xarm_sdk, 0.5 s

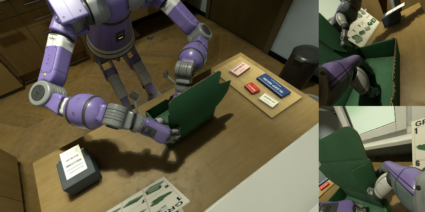R 593 -86 132, -6 76 -64, 100 8 0, 2, tips 16 37 121, 20 54 124, 4 54 123, -12 53 120. L 507 -17 18, 0 0 -100, -63 78 0, 42, tips 15 -18 125, 21 -76 125, 4 -75 125, -13 -75 121. Base. Camera 874 -296 722, -53 29 -79, 58 81 -9
right.set_servo_cartesian([593.0, -86.4, 132.3, -179.7, -49.9, 94.4])
right.set_gripper_position(19)
right.move_thumb(15.9, 36.7, 121.3)
right.move_index(20.1, 53.9, 123.8)
right.move_middle(4.2, 53.9, 123.2)
right.move_ring(-12.2, 53.3, 119.9)
left.set_servo_cartesian([506.6, -17.4, 17.6, 180.0, 0.0, -141.0])
left.set_gripper_position(370)
left.move_thumb(14.9, -18.4, 124.7)
left.move_index(21.0, -75.6, 125.4)
left.move_middle(3.9, -74.7, 125.4)
left.move_ring(-12.8, -74.8, 121.1)
base.move(0.0, 0.0, 0.0)

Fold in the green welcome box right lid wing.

right.set_servo_cartesian([596.0, -87.4, 131.3, -179.5, -49.8, 94.3])
right.set_gripper_position(0)
right.move_thumb(16.8, 56.3, 113.5)
right.move_index(20.0, 36.6, 117.1)
right.move_middle(4.6, 44.6, 120.5)
right.move_ring(-11.3, 49.6, 119.5)
left.set_servo_cartesian([505.0, -15.8, 3.2, 179.7, -0.1, -140.7])
left.set_gripper_position(237)
left.move_thumb(19.0, -27.1, 124.1)
left.move_index(20.8, -72.5, 125.4)
left.move_middle(3.5, -75.0, 126.0)
left.move_ring(-12.8, -74.9, 121.0)
base.move(0.1, 0.0, 0.0)
